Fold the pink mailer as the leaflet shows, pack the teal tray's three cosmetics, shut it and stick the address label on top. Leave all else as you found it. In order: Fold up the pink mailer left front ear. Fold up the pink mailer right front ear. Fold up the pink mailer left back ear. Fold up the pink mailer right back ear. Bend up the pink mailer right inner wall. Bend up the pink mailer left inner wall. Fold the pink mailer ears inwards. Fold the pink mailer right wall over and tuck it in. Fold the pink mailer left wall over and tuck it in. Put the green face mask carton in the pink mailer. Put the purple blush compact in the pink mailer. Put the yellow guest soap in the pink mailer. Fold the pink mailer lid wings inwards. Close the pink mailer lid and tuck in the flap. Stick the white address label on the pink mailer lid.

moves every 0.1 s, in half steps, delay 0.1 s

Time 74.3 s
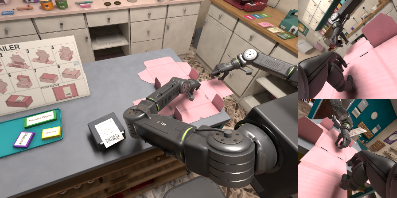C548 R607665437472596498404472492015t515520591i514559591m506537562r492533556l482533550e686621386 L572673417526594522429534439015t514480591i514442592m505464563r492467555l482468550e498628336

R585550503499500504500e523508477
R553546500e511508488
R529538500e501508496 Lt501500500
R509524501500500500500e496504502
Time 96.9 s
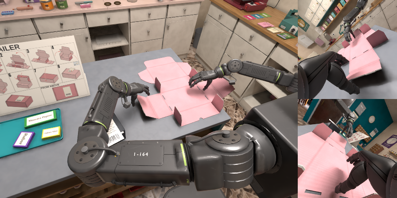C548 R575661419466594498406466493069t512500604i517580606m503583605r490583602l477582589e678625389 L499654386519597515426524438070t512500605i517418605m503417605r489417602l476417588e472609293

R512436489515494493500t500513500i500488500m500488500r500488500l500490501 L514470515495510507500t500488500i500512500m500512500r500512500l501507502
R527450475522490489500t500513500i500487500m500488500r500488500l500487500 L530474538495514511500t500488500i500513500m500512500r500512500l501509502
R539466461529486486500t500511500i500488500m500488500r500488500l500489500 L545478558494518513500t500489500i500512500m500512500r500512500l500512501
R545476453533484484500t500505500i500495500r500491500l500493500 L555480572493520514500t500492500m500511500r500511500l499508499
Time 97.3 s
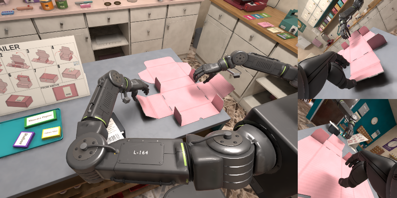C548 R577650418469595504405470487038t512516604i517565605m503567605r490568602l477567592e680618391 L500649387516598513422521441039t512485604i517434605m503433605r489433602l478428592e472607296

R548482448535484485500t501509498i500494499m500498499r500493500l500495500 L560482578493520514500t501491498i500505499m500502499r500506500l499509498
R549488446535484485500t500499500i500498500m500499500r500498500l500498500 L564486580493520514500t500501500i501502500m500501500r500501500l500495499
R550496445532486486500t500502500i500498500m500499500r500497500l500497500 L564492580493520514500t501500500r500502500l500498500
R550500445529486486500t502517495i500490498m500494499 L564496580494518513500t501484495i500509498m500506499l500505500
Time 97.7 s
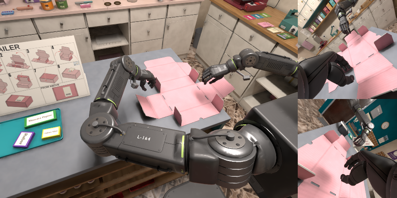C548 R584647411477595520405482475022t513524604i517557605m503560605r490558602l476560592e687613389 L508647400510599506415512449022t513476604i517443605m503441605r489442602l477437592e476608314

R550506445526488487500t500500501i500499500m500499500 L562500579494516513500t500500501i500501500m500501500l500502500e556488609
R548508448525488488500t500503499i500498499m500499500 L559504577495516511500t500495499i500503500m500502500l500505500
R541514455521490490500t499491502i500504501m500499501 L550510564496514509500t499508502i500497501m500500501l500504500
R531518466516492491500m500499501 L539514549497510508500
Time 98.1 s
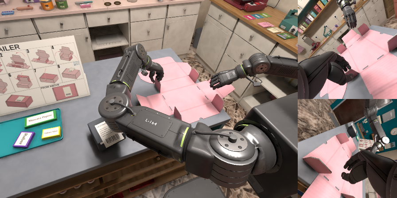C548 R593648403482592534406494466014t513528603i517553604m503557605r490556602l476558592e695610384 L518647413504600501409504458014t513472603i518446605m503444605r489444602l477438592e484607332

R520524478 L524522529
R509530487 L511528512
R503532492 L503534502
R501532496 L500534500502500501500
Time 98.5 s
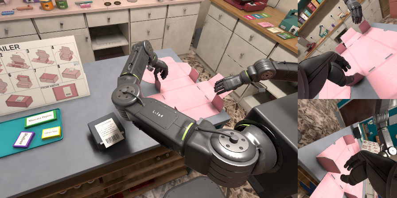C548 R597652399484590540407500463020t513523604i517555605m503556606r490556602l476558592e698610381 L523650419501600499407500462019t512477604i518445605m503444605r489444602l476442592e491607340

R499530497 L501530498
R499528497 L501528498
R499524497 L499524497
R501520498 L499520497
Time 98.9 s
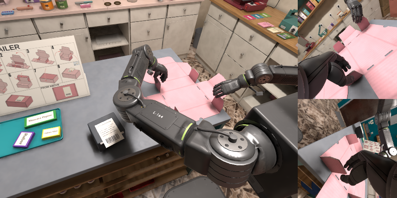C548 R597657399484590540407500463020t513523604i517555605m503556606r490556602l476558592e698612380 L523656420500600500407500462019t512477604i518445605m503444605r489444602l476442592e492610340

R501514498 L499514497
hold
hold
hold
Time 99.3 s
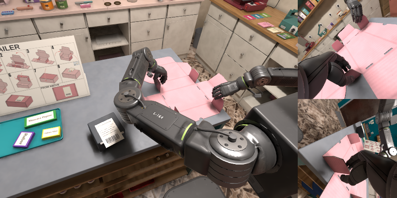C548 R597660399484590540407500463020t513523604i517555605m503556606r490556602l476558592e698613380 L523659420500600500407500462019t512477604i518445605m503444605r489444602l476442592e492611340

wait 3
R497498498 L499496497
hold
hold
R499498497
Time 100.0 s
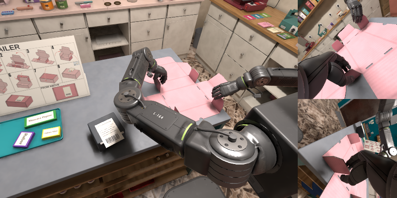C548 R597660399484590540407500463020t513523604i517555605m503556606r490556602l476558592e697613380 L523658420500600500407500462019t512477604i518445605m503444605r489444602l476442592e492611340

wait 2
R498498496t500504500i500496500m500494500r500495500l500495500 L499500497t500496500i500504500m500505500r500505500l501506500
R495496494
Rt500504500i500495500m500494499r500495500l501494500 Lt500496500i500504500m500505500r500505500l500506500
R495496497t500504500i500495500m500494499r500495500l501494500 Lt500496500i500504500m500505500r500505500l500506500
Ri500495500m500495500r500495500l500494500 Li500504500m500505500r500505500l500506500
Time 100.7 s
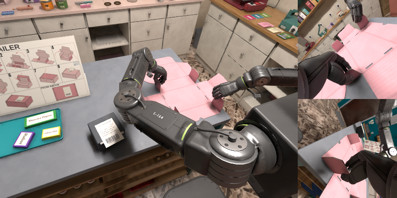C548 R596659398484590540407500463011t513527604i517551605m503550605r490551602l477552592e697613381 L523659420500600500407500462012t512473604i518449605m503449605r489449602l477448592e492611340

Rt500504500i500495500m500496500r500495500l500494500 Lt500496500i500505500m500505500r500506500l500506500
Rt500504500i500495500m500495500r500495500l500495500 Lt500496500i500505500m500506500r500506500
Rt500504500i500495500r500496500 Lt500496500i500505500
Rt500501500i500498500m501500500r500495500l500497500 Lt501493498i500504499m500502499r500505500l500503500
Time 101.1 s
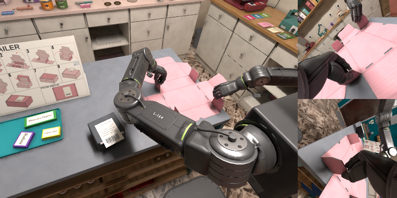C548 R596659398484590540407500463002t513531604i518545606m503545605r490545602l477545592e697613381 L523659420500600500407500462002t512469604i518454605m503455606r489456603l477455592e492611340

R501502498t502517493i499491496m501497498r500496500l500497500 L501502498t503476489i499511494m501506496r501504498
R500512500t505532482i499483491m501492495 L503512495t506463476i498518489m501510493r502507497
R499520504t507540471i498479486m500489493 L506520492502500501500t507460472i498520488m501511493r502508496
R499520509495500497500t507538473i499478486 L505520489508500503500m501512493l502503499
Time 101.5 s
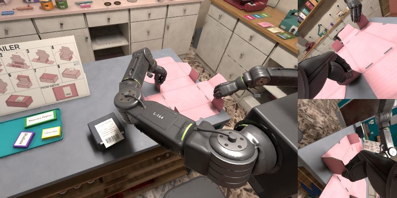C548 R596659398484590540407500463000t513533604i517543606m504543605r490540603l476541592e697613381 L523659420500600500407500462000t512467604i518457604m503457605r489457603l476458592e492612340

R496516512487500494500t507537474i499476485m499486493r500498500l500499500 L507518486513500506500i498520489m502511494
R494514515480500491500t506537474i498476487m497487494 L507518483519500508500i498520488r501507497
R492512522472500488500i498476486 L508518478525500510500l501503499e466506454
R491512528467500484500 L510518475531498512500
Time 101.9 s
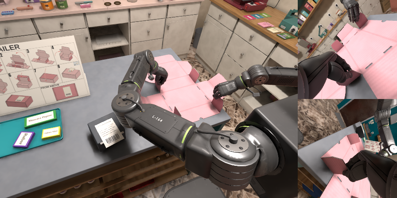C548 R595660399485592535407499462000t512535603i517544605m503545605r490538603l476540592e695614382 L524659418497600508407500463000t512467604i517458604m502457604r489458603l476459592e490612337

R490512529463500484500 L511518474534498514500
R487512533458500480500 L515518471533498513500
R486514534453500480500 L515518471526500511500
R485514536456500482500 L516518470
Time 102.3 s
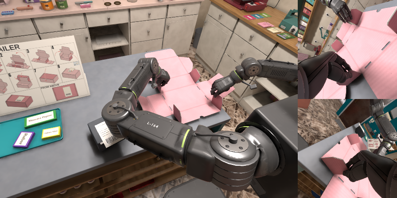C548 R594659402493598517407500462000t512535603i517544605m501544605r490538602l476540592e689614387 L525659415489596527407500462000t511467604i517458604m502458604r488458603l475459592e484612328

R484516537464500485500 L516520470504500501500
R483518535476496488500 L517520468495500497500
R480520532487490494500 L517524465491498496500
R478524528495484497500 L516528463489498495500
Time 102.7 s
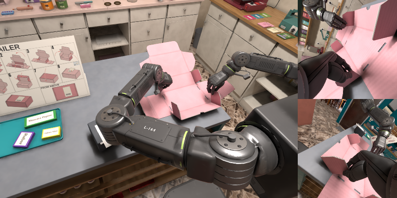C548 R592660407501600495408499462000t512535603i517544605m501545606r490538602l476540592e680616392 L527659411486593534407500463000t511467604i517458604m502458604r488458602l476459592e481613323

R477528526500480500500e453508519 L516534463489498495500
R479532524502478501500m504486491 L514538466
R480536522502480501500 L514542469
R484538520502486501500 L511546474
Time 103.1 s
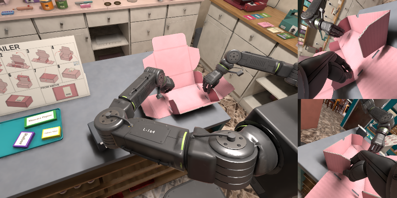C548 R588663411503600493412499453000t513536603i518545605m501545606r490538602l476540592e672617395 L530662406488594531407500463000t509468604i517459604m502458604r488458602l477459592e480614320

R489540519t506535475i498474485m503484490 L509546477
R493536514 L505544482t511460472r502507497l499502499
R496534512 L502540487
L500532493
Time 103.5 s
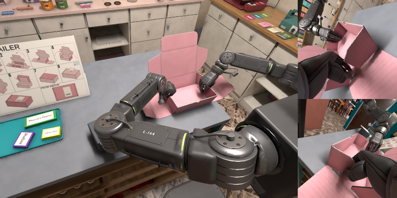C548 R586667414502600493415498447000t512537602i518545606m502546607r490538602l476540592e667620396 L532667403488594531407500463000t509468604i517458604m502458603r488458602l478459592e480616319

hold
R499510502 Li498520488l498502499
hold
hold
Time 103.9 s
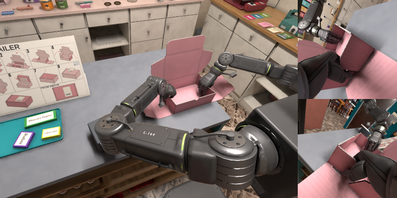C548 R586670415502600493415498447000t512536602i517545606m501546607r490538602l476540592e666620396 L532669402488595530407500463000t510467604i518458604m502458603r489458602l477459592e480617318

R498508499500500500500 L498512496498500499500
L501512496l497501500
Rm503483489 L501514496
R500508500 L501516496498498499500
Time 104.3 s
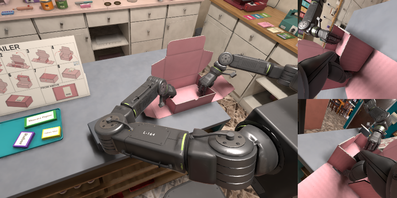C548 R586670415502600492415498447000t512536602i517545606m501546607r490538602l476540592e666621396 L533670402488594531407500463000t510467604i518458604m502458603r489458602l477459592e480617318

R500510500 L501516496
L499514494
L498512496
Rt508535476i498475486m501482489 L498510496i498522487m502509496l500502500
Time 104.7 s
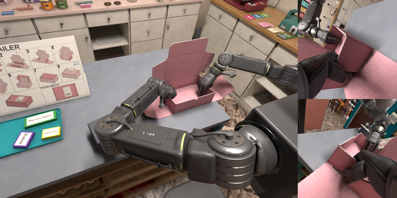C548 R585670415502600492415498447000t512537602i518545606m504546607r490538602l476540592e666621396 L533671402488594531407500463000t510467604i518458604m502458603r489459602l476458592e480618318

hold
hold
L496510495503498499500
L492510490514498505500
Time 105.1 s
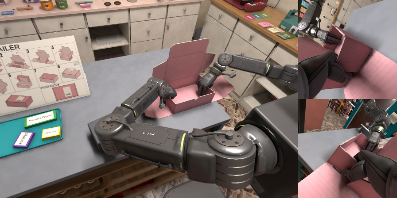C548 R585670415502600492415498447000t512536603i518545606m503546607r490538602l476540592e666621396 L533671401488594531407500463000t510467603i517457605m501458604r489459602l476459592e480618318

L492514487523498509500
L495518487528498512500
L496520488528498512500i498522486m503510495l502503499
L497520491528498512500t510461472i498521487m503511494r502508496
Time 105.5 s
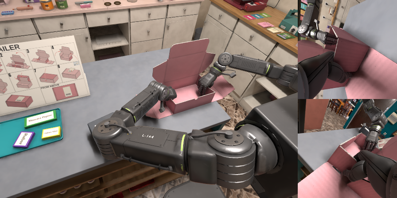C548 R585670415502600492415497447000t512536603i518545606m503546607r490538602l476540592e666621396 L533671401484589542407500463000t510467603i517458605m501458604r488458603l475458593e479619314

L498520492526498511500
L505522493526498511500
L511522498523500509500
L516522501
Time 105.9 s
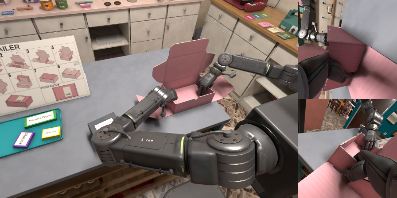C548 R585671415502600492415497447000t512536603i518545606m503546607r490538602l476540592e666621396 L533671401478582553407500462000t511467604i518458604m503458604r488458603l475458593e479621311

L517522504
L517522507
L518520510
L516520511
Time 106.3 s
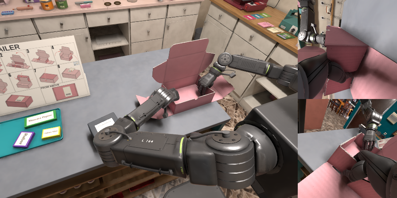C548 R585671415502600492415498447000t512536603i518545605m503546607r490538602l476540592e666621396 L535671402477580556407500462000t511467603i518457605m503458604r489460602l477460592e480623311

Ri498476487m502482488 L515520510
L513520509
hold
hold
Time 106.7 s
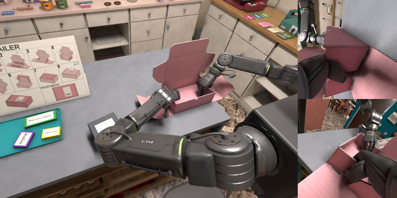C548 R585670414503600492415498447000t512536603i518544605m503546607r490538602l476540592e666621396 L536671403478579557407501463000t512466603i518456605m503458604r489461602l477461592e481624312

hold
hold
hold
Rt509535475i498477487m502481487 L507520505512496508500
L508518503516496509500
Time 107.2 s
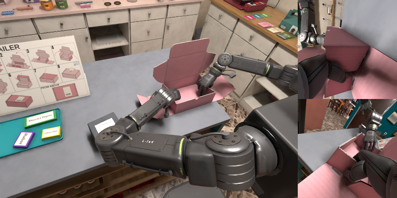C548 R585671414503600492415498447000t512536603i518544605m503546607r490538602l476540592e666621396 L537671403478579558407501464000t512466603i518456605m503458604r489461602l477461592e481624313

L508516503521498512500
L506518502522498510500
L507520500520498509500
hold
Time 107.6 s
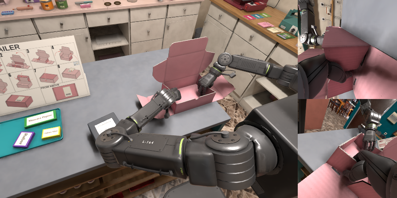C548 R585671414503600492415498447000t513536603i518544605m502546607r490538602l476540592e666621396 L537670404477575562407501464000t513466603i518455605m503458605r489461602l477461592e481626312

hold
hold
hold
R502500501500500500500 L503522499
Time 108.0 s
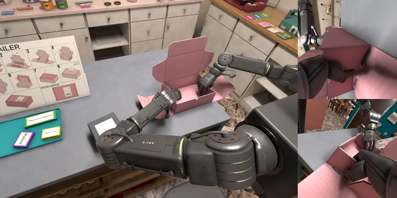C548 R585671414502600492415498447000t513536603i518544605m502546607r490538602l476540592e666621396 L537670404476574563407500463000t513466603i518455605m503458605r489461602l477461592e482626311

hold
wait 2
R500500500500500500500
hold
hold
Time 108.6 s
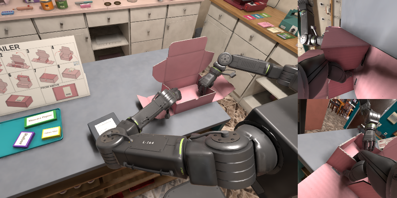C548 R585670414503600491415498447000t512536603i518544605m502546607r490538602l476540592e666621396 L537670404476574562407500463000t513466603i518455605m503458605r489461602l477461592e482626311

hold
Rt509535477i498479488m502484490
R502502501t504518492i499489496m501491495
R501504503503502502500t500499500i500501500m499500500
R501506503m500501500r500501500l500501500 L503520499
Rt500499500i500501500m500501500r500502500l500502500
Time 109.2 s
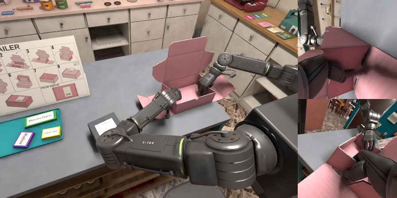C548 R585670414502600491415497447000t512534603i518545606m502547607r490538602l476540592e666621396 L537670404475574562407500463000t513466603i518455605m503458605r489461602l477461592e482626311

R502504501503500499500t500499500i500502500m500502500r500503500l500503500
Rt500497499i500503499m500503499r500504500l500504500
Rt500490500i500510499m500511499r500511500l499513500
Rt500485501i500514500m500515498r500519500l500520500
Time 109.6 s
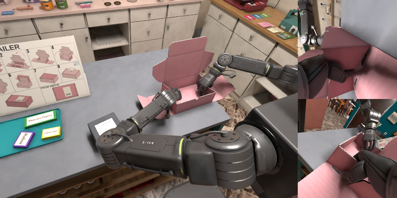C548 R585671415502600493415498447005t512531603i518548605m502550606r490542602l476544592e666621396 L538670404476574563407500463000t513466603i518455605m503458605r489461602l477461592e482626311

Rt500482501i500516500m501516499r500520500l500519500
Rt500481501i500516500m501515500r500519500l500518500
Rt500481500i500517500m501515500r500519500l501515499
Rt500482500i500517500m500515500r500517500l501514497
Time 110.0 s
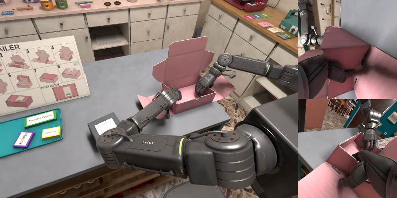C548 R585671415503600493415498447047t512510605i518568605m503570605r490566603l476569593e666621396 L538670404476574563407500463000t513466603i518455605m503458605r489461602l477461592e482626311

Rt500483499i500516500m500516500r500517499l501512496
Rm500512500r500515499l500511495
Ri500506499l500508496
hold
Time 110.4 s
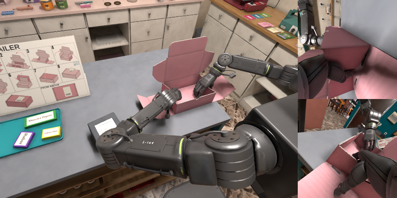C548 R585671415503600493415498447081t512491604i518587605m503588605r490588602l477585587e666621396 L538670404476574563407500463000t513466603i518455605m503458605r489461602l477461592e482626311

Rr500501500
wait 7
R503480499500504500500
R505450496502512501500
R509422494504518501500
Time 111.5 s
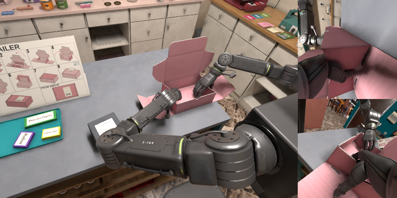C548 R586670415502600493415498448081t512490603i518589604m503589605r490590602l477588586e666621396 L538670404476574563407500463000t513466603i518455605m503458605r489461602l477461592e482626311

R510408492504522501500
R526412491504526501500
R547424491504528501500
R583446489504534498500
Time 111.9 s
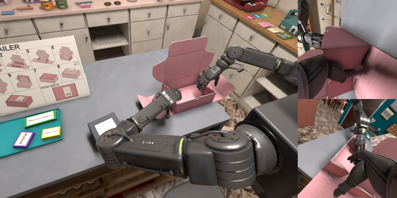C548 R588656414501600496409499460081t512490603i518589604m503589605r490590602l477588586e673616396 L538670404476574563407500463000t513466603i518455605m503458605r489461602l477461592e482626311

R616468488503540495500e616454444
R644486485503544492500
R659494484503546492500
R667500484501548491500
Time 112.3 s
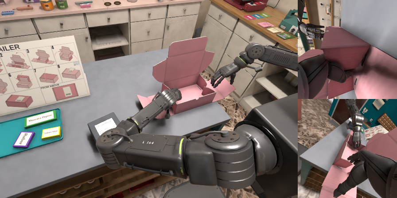C548 R607650412503600498402503481081t512490603i518589604m503589605r490590602l477588586e691608388 L538670404476574563407500463000t513466603i518455605m503458605r489461602l477461592e482626311

R671500485501548491500
R664506485501546491500
R656514486503542492500
R633534487502534494500
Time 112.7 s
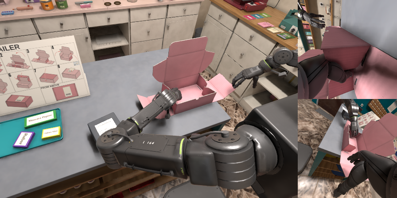C548 R634651409506600498401506508081t512490603i518589604m503589605r490590602l477588586e710597368 L538670404476574563407500463000t513466603i518455605m503458605r489461602l477461592e482626311

R606558488501522496500
R579580491499514497500 L500520500
R559594492499506497500
R541582494
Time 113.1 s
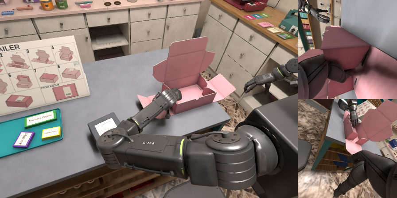C548 R651660408508600498403508521081t512490603i518589604m503589605r490590602l477588586e717588356 L538670404476574563407500463000t513466603i518455605m503458605r489461602l477461592e482626311

R523552494
hold
hold
hold
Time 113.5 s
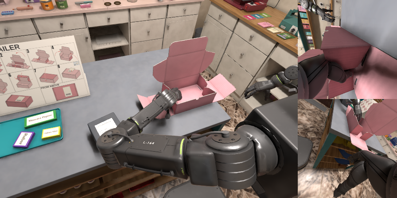C548 R655669407508600498403509521081t512490603i518589604m503589605r490590602l477588586e717589356 L538670404476574563407500463000t513466603i518455605m503458605r489461602l477461592e482626311

hold
R500500500
Ri500502499m500502499r500502500l499501499
Rt500492497i501511495m500515496r498515493l496507495
Rt499486493i502508496m501519493r497518491l496505496
Rt499486493i502508496m501519492r497518490l496505496
Ri502509495m500516491r498516488l497505496
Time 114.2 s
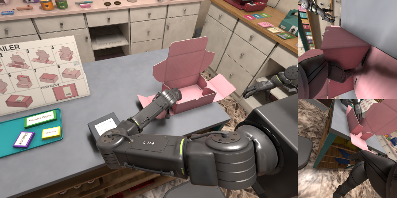C548 R655669407509600498403509521081t512483601i519596601m503603602r488603596l474591584e717589356 L538670404476574563407500463000t513466603i518455605m503458605r489461602l477461592e482626311

Ri501512492m500512493r498513489
Ri501510493m500509495r499508492l498505496
Ri501507494m500506496l498505496
Ri501507494m500506496l498505495
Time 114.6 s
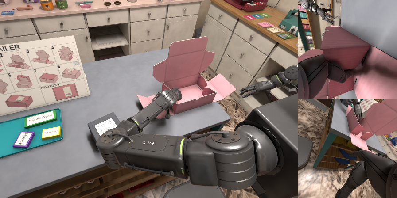C548 R655669407509600498403509521081t511474596i521606595m504620592r485621583l472594582e717589356 L538670404475574563407500463000t513466603i518455605m503458605r489461602l477461592e482626311

Ri501507494m500505496l498505495
Ri501507494m500505496l498505495
Ri500506494l498505495
Ri500506494l498504495
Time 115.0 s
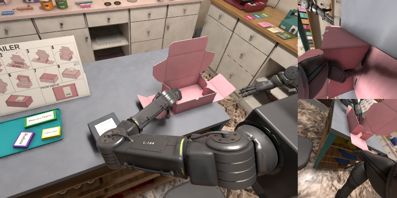C548 R655669407509600498403509521081t511474596i522612590m504628587r485622582l469599577e717589356 L538670404475574563407500463000t513466603i518455605m503458605r489461602l477461592e482626311

Ri500506494l499503496
Ri501506493
Rl499503496
Ri500501498
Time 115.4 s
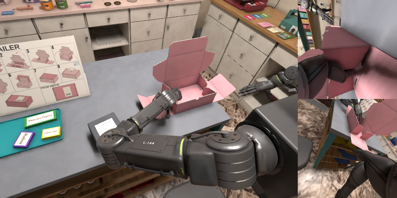C548 R655669407509600498403509521081t511474596i522619583m504629586r485622582l468602574e717589356 L538670404475574563407500463000t513466603i518455605m503458605r489461602l477461592e482626311

hold
R499502502
hold
hold
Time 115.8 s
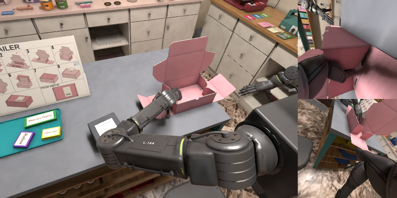C548 R655669407509600498403509521081t511474596i522620581m504629586r485622582l468604571e717589356 L538670404475574563407500463000t513466603i518455605m503458605r489461602l477461592e482626311

hold
R498502499
R492516494500502500500
R482530490
R456534496500504500500
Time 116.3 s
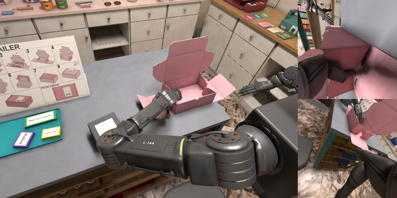C548 R655670407509600498403509522081t511474596i522620581m504629586r485622582l468604571e716589357 L538670404475574563407500463000t513466603i518455605m503458605r489461602l477461592e482626311

R431530508l500500499
R410520518
R405510522
R413502520
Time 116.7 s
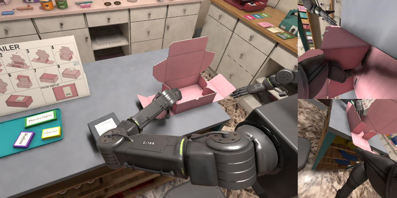C548 R646675408509600497403509523081t511474596i522620581m504629586r485622582l468603572e714596362 L538670404475574563407500463000t513466603i518455605m503458605r489461602l477461592e482626311

R428498516502500501500l499502497
R447496507503500502500
R461494500503498507500i500503497
R472492498504496512500i500506494
